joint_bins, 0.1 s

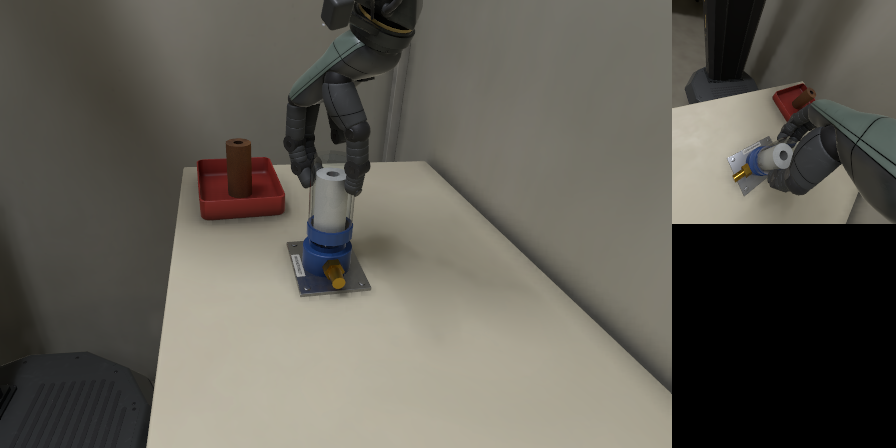R joints 23 37 49 16 -107 -145, 590 -187 131, 12 -15 -98, -54 82 -19, 50, tips 19 22 148, 31 90 150, 8 91 150, -13 51 67. Torso joints 825. Camera 501 -678 346, 17 85 -49, 99 -16 7

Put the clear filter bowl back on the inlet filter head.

128 129 126 128 129 128 78 128 128 128 128 128 128 128 128 128 128 128 128 128
